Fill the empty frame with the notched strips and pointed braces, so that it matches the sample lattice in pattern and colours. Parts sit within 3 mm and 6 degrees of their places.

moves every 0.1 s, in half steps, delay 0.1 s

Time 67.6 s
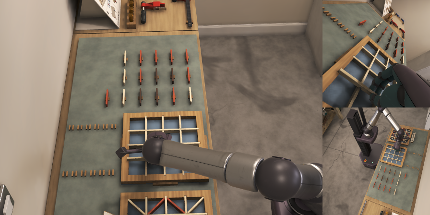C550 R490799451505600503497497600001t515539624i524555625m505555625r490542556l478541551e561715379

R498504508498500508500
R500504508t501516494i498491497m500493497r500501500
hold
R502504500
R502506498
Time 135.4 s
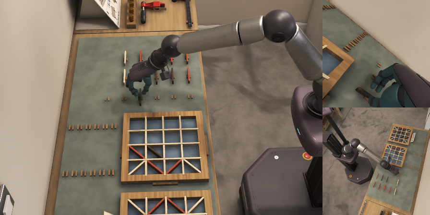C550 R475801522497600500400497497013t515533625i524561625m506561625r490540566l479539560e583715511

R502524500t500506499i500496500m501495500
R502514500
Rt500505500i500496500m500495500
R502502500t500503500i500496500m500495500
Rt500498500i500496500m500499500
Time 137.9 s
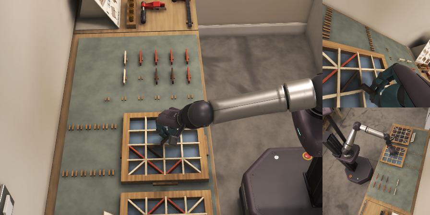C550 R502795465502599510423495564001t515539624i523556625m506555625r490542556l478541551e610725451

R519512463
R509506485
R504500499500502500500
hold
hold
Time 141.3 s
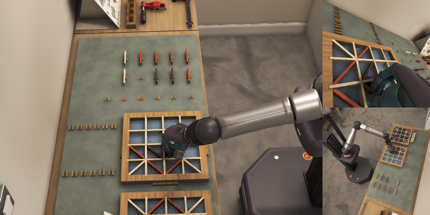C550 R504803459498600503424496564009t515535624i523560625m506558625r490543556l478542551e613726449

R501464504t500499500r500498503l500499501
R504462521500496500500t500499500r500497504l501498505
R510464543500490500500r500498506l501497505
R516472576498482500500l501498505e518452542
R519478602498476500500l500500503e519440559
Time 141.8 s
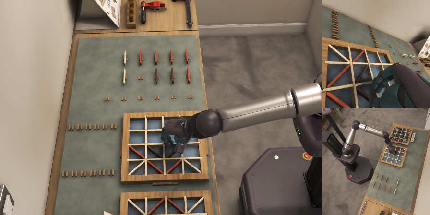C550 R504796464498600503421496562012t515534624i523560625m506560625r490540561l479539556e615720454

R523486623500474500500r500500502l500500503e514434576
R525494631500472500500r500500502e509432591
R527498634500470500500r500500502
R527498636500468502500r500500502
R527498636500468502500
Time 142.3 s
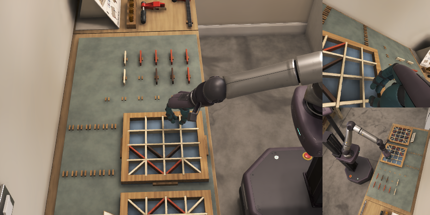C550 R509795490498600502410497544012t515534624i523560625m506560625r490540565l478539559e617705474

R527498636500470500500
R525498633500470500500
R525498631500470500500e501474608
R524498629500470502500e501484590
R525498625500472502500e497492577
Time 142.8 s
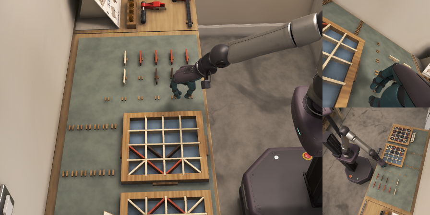C550 R515795520497600501402497521012t515534624i523560625m506560625r490540566l479539559e617698500

R523498623500472502500e492496572
R523500621500472500500e487500567
R520502608500476500500
R516506587500480500500
R512506555500486502500
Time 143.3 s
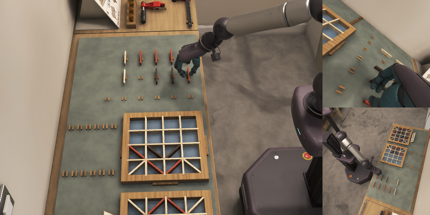C550 R519795545497600500400497502012t515534624i523560625m506560625r490540566l479539559e614698514

R509504528
R504500509
hold
hold
R504512501
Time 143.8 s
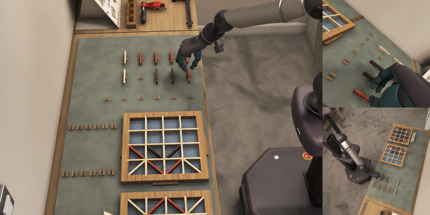C550 R520796550496600499400496497012t515534624i523560625m506560625r490540566l479539559e613698516

R506526501502502498500
R506538501
R504538501
R502532500
R502524500t500505500i501496500m500496500
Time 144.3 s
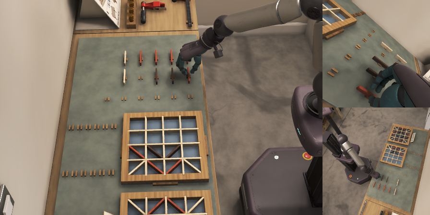C550 R521803550497600500400497498012t515534624i523560625m506560625r490540566l479539559e610699517

R502514500
R502506500t500505500i500495500m500496500
Rt500505500i500495500m500496500
R502500500t501500500i499500500m500496500
Rt501505498i499498499m500499499
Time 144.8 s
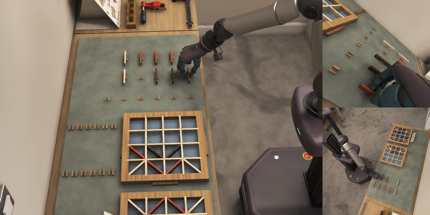C550 R521805550497600500400497498003t515537625i524556626m506556626r490540566l479539559e609700518

Rt501512496i499495498m500497498r500501498l500500498
R502492500t502518493i499492497m500495496r500500497l501500497
R502484500m500493497
R502472500t502517494i498491497r500500497l501501497
R501464496t502516494m499492496r500500497
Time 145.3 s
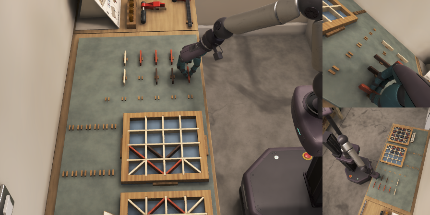C550 R521803550497600500400497498001t515540624i524556625m507556625r490540562l479539556e610699518

R502458480500504500500l500500498
R502458460500510500500r500500497l500500498
R500466427502518500500
R500478404504524499500
R499490390504528499500r500501498l500501498
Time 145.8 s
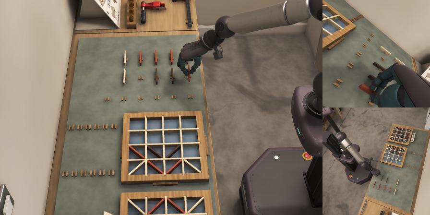C550 R520795539497600502400497507001t515540624i524555626m506556625r490540559l479540553e618697510

R499496388504528499500e526498440
R498498385502530498500e520502439
R498498384502530498500m500492497r499501499l500501499e515506436
R499500382504530499500e511510425
R498498375504532501500
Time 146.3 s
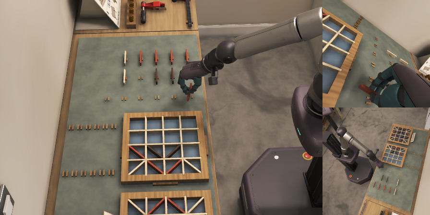C550 R520795514500600505404498528001t515540624i524555626m506556625r490542557l478541551e622697496

R499498369506534501500t501516494r500502499
R500498365504536501500
R500498364504534499500
R498498365504534499500
R499500367504534499500
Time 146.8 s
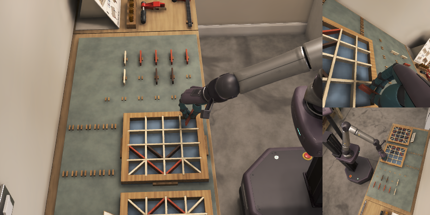C550 R519795485502600509415497552001t515540624i524555626m507556625r490543556l478542551e623705473

R500504376504532499500
R501510390502528498500
R501514413502522498500
R500516439500516500500
R500510467500508500500
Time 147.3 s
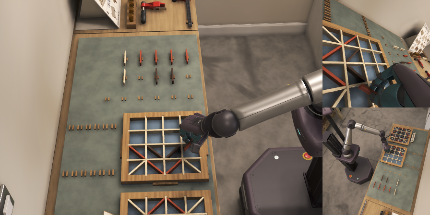C550 R519797462504599511427495568001t515540624i524555626m507556625r490543556l478542551e620716457

hold
hold
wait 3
R501498504
hold
hold
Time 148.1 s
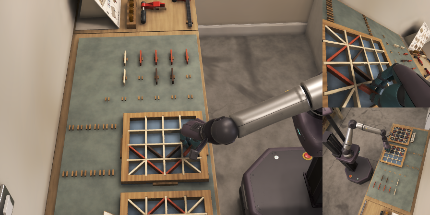C550 R519798460505599511428496569001t515540624i524555626m507556625r490543556l478542551e620716456

hold
hold
R504500503500502502500
R505504505500506502500
R505510505
R504512503500504502500
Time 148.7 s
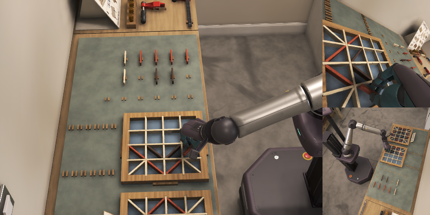C550 R519798461504599511429495571001t515540624i524555626m507556625r490543556l478542551e620717455

R500508500497500504500
R498504498495500507500
R498500498490500508500
R502500498490500510500
R504500501490500508500t503515494m499491495
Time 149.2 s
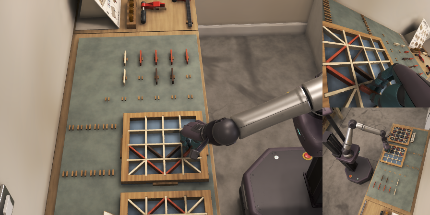C550 R518800460500600506430495571001t514540624i524555626m507556625r490543556l478542551e621716456

R506502501495500507500
R504504503495500505500
R503508505
R501510504
R503512505500500500500
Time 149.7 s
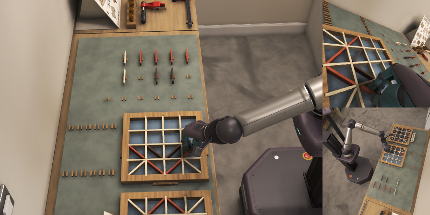C550 R519801460496600503430495571001t515539624i524555625m506555625r490543556l478542551e622716456

R503512505
R504512503
hold
hold
Rt502516494m499493497
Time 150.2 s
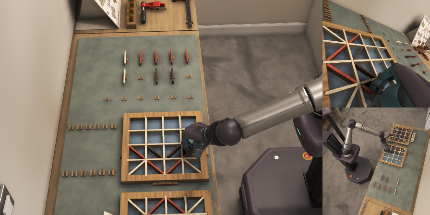C550 R519803460496600503430495571001t515539624i524555625m506555624r490543556l478542551e622717455

hold
hold
Rt502514495i498494497m500494497
R503500505t501506498i499497499m500497499
Rt500499500i500501500m500501500
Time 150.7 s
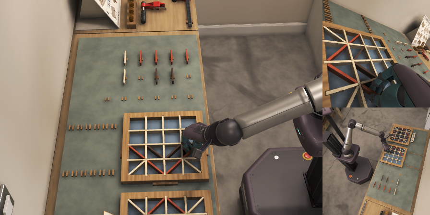C550 R519803460496600503430495571001t515539624i523555625m506555625r490543556l478542551e622717455

R501498504t500497500i500503500m500503500
R501494504t500496500i500505500m500505500
R501486504i500504500
R502476502
R501466504t500499500i500502500m500502500
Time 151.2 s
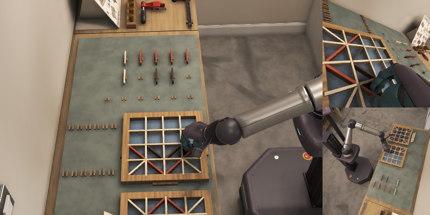C550 R519802461496600503430495571011t515534624i524560625m506560625r490543556l478542551e622716456

R497462518500496500500i500501500m500500501r500500503l500499501
R488464540500492500500t500499500r500499504l500498505
R474472568500486500500r500497507l500499504
R466480591500482500500r500498504l501499506
R459488608500478500500
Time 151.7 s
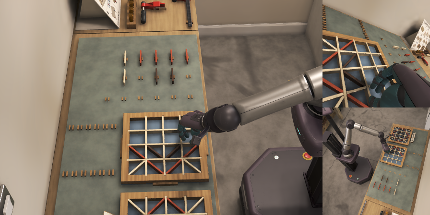C550 R515795470496600503425495566012t515533624i524561625m506560626r490541562l478540555e621711463

R457494618500476500500r500500502l501499504
R454496623500476500500m500501500l500500502
R453498625500476500500r500500502
R453498625500476500500r500500502l500500501
R454498623500474500500
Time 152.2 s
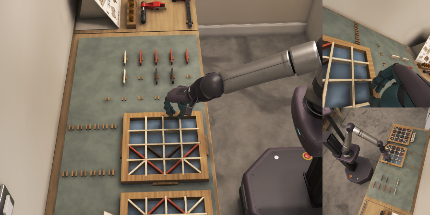C550 R505795497497600502414496551013t515533624i524561625m506561626r490541565l478539559e611706478

R454496623500474500500
R453498625500474500500r500499501
R453496625500476502500
R453498627500476502500
R453498625500476502500
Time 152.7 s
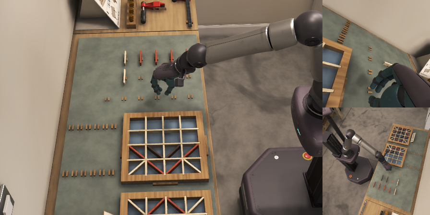C550 R494794524497600502406496533013t515533624i524561625m506561626r490540566l479539560e600705500

R455498628500474500500
R455498628500474500500
R455498628500474500500
R453498625500476500500
R454498623500476500500
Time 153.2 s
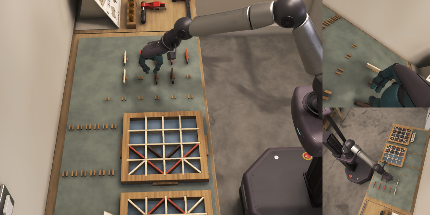C550 R483794551497600501401497514013t515533624i524561625m506561626r490540566l479539560e591711525

R457500618500476502500
R460502608500478502500
R468504590500482502500
R477506567500486500500
R486504538
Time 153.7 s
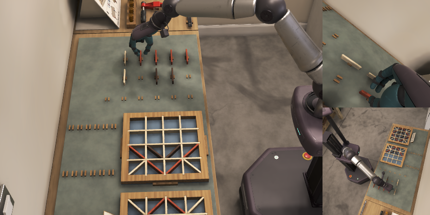C550 R474795574497600500400497499013t515533624i524561625m506561626r490540566l479539560e583724543

hold
hold
hold
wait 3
R503498496
R503498494
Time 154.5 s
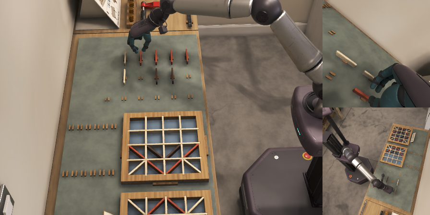C550 R473795576497600500400497498013t515533624i524561625m506561626r490540566l479539560e582726545

hold
hold
hold
R502512500
R502526500500500502500
R502538500
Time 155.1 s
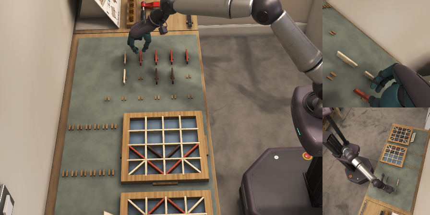C550 R474796575497600500400497498013t515533624i524561625m506561626r490540566l479539560e582726545

R502538498
R500532498
R500524498t500505500i500495500m500494499
R502514498
R502506498i500495500m500494500
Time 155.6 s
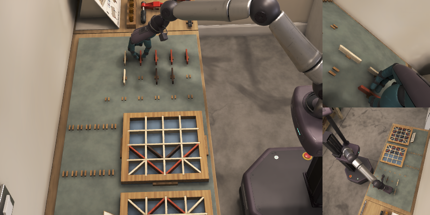C550 R473804575496600500400496498008t515535624i524559626m506558625r490540566l479539560e581728546

Rt500504500i500494500m500495500
Rt500499500i500494500m500501500
Rt501506498i499497498m500498498r500500499l500500499
Rt502513495i498496497m500495497r500500497l500500497
R502492500t503519493i498494496m499492496l501500497
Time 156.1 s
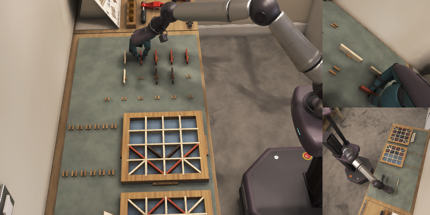C550 R473805575496600500400496498003t515537624i524554626m506555625r490540566l478539559e581728546

R502484500r500500497
R502470500t502516494i499492497r500500497l501501497
R503462494r500500497
R502456480500504500500i498492497r500500497
R502458458500510500500r500500497l500500498
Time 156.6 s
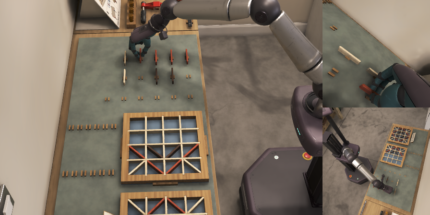C550 R473800575496600500400496498001t515539624i524555625m506555625r490540561l479540555e582726545

R502468427502516498500
R503478403502522498500r500501497l500500498
R503490382504526499500
R503494372504528499500
R502498366504530499500r499501499l500501499
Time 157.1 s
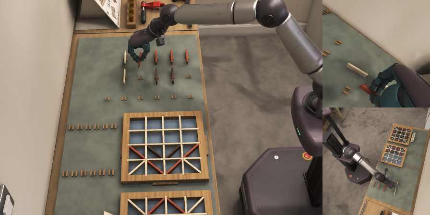C550 R473795556497600502401497512001t515539624i523555625m505555625r490541557l479540552e583717526

R502498366504530499500
R502498366504530499500
R501496368504530499500r500502499l500501499
R501498368504530499500
R502498366504530499500e502528374
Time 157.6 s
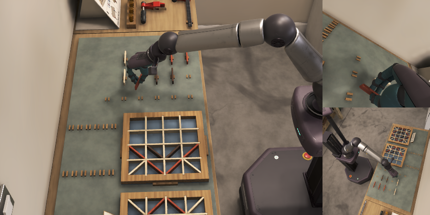C550 R473795527499600506406497534001t515539624i523555625m505555625r490542556l478542551e584716498

R502498366504530499500
R502498366504530499500
R501500368504530499500
R501500370504530499500t501515495
R502502374504530499500
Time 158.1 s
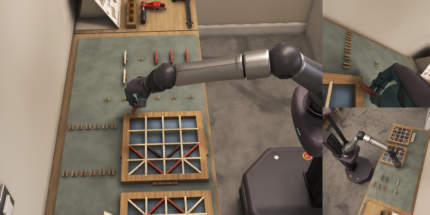C550 R473795497502600509416497555001t515539624i523555625m505555625r490543556l478542551e584725475

R502506384502526498500
R502512407502522498500
R503514431502516500500
R503512462
R503504484500504500500
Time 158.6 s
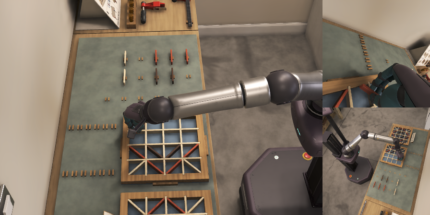C550 R473797475504599511427495569001t514539624i523555625m505555625r490543556l478542551e581736465

hold
R502498502
hold
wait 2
R501498504
R501498506
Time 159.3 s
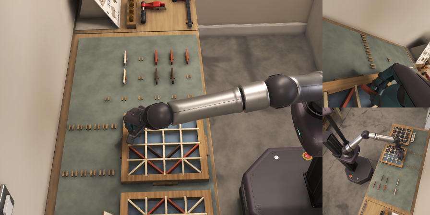C550 R473797474504599511428496569001t514539624i523555625m505555625r490543556l478542551e581737465

hold
hold
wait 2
R504502501500498498500
R502508500501496496500
R502512500
